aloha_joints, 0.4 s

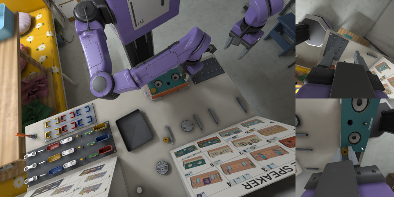R joints 76 23 106 107 -52 -131 -143, 424 -19 95, 0 0 -100, -100 -2 0, 24. L joints 128 48 56 111 84 93 -62, 466 198 141, 0 0 -100, 100 5 0, 63. Torso joints 634. Base. Camera 643 -291 685, -36 11 -93, 54 83 -11
[2.242, 0.838, 0.970, 1.941, 1.469, 1.628, -1.084, 0.67, 1.325, 0.407, 1.853, 1.862, -0.910, -2.280, -2.501, 0.25, 0.634, 0.000, 0.000, 0.000]

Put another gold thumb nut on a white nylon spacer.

[2.242, 0.838, 0.970, 1.941, 1.469, 1.628, -1.084, 0.67, 1.306, 0.407, 1.851, 1.861, -0.935, -2.271, -2.511, 0.00, 0.634, 0.000, 0.000, 0.000]
